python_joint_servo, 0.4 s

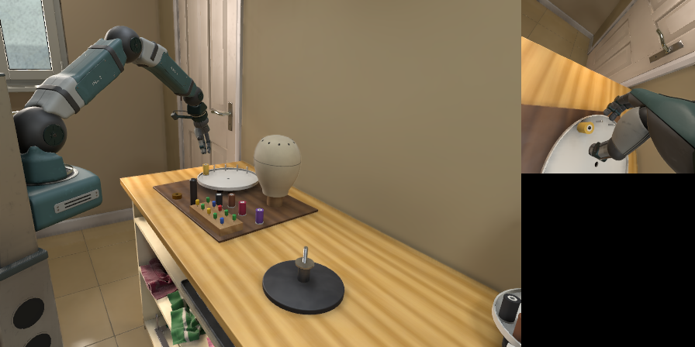R joints -1 48 75 31 -26, 723 13 939, -13 -27 -95, 90 38 -23, 57, tips 15 11 124, 24 83 125, 6 83 125. Torso joints 647. Camera -417 -800 1308, 85 42 -32, 45 -89 3
arm.servo_j([-0.021, 0.836, 1.316, 0.533, -0.462])
arm.gripper.move(0.057)
arm.move_thumb(0.015, 0.011, 0.124)
arm.move_index(0.024, 0.083, 0.125)
arm.move_middle(0.006, 0.083, 0.125)
torso.move(0.647)

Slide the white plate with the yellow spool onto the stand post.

arm.servo_j([-0.038, 0.897, 1.189, 0.701, -0.714])
arm.move_index(0.024, 0.083, 0.126)
arm.move_middle(0.006, 0.084, 0.125)
